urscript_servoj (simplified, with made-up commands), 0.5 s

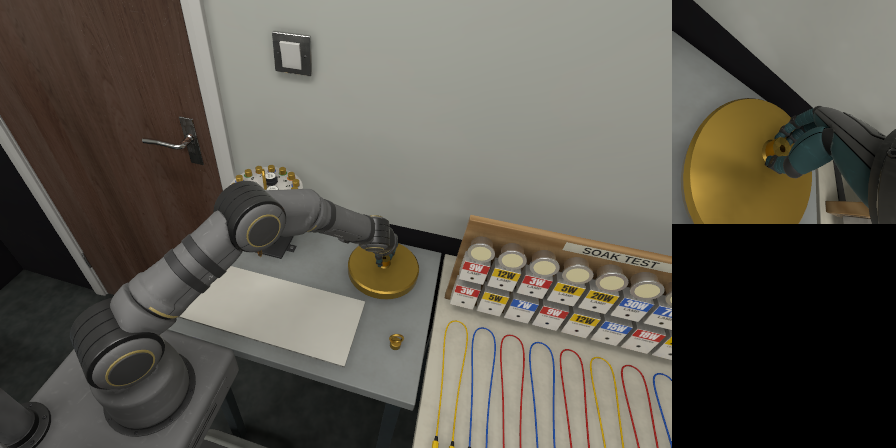R joints 34 56 -4 75 50 20 -63, 561 -308 49, 0 0 -100, 97 -26 0, 21, tips 14 22 104, 20 56 105, 4 56 105. Torso joints 579. Base. Camera -151 -391 847, 69 21 -69, 30 -95 1
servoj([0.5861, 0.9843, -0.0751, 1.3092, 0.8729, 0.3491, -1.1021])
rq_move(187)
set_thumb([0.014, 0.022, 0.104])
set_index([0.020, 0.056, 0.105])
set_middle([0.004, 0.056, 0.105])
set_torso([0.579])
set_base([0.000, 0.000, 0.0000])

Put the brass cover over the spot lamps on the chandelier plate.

servoj([0.5198, 0.8129, -0.1515, 1.3650, 0.7922, 0.4897, -1.0015])
rq_move(235)
set_thumb([0.016, 0.058, 0.087])
set_index([0.018, 0.039, 0.099])
set_middle([0.004, 0.037, 0.096])
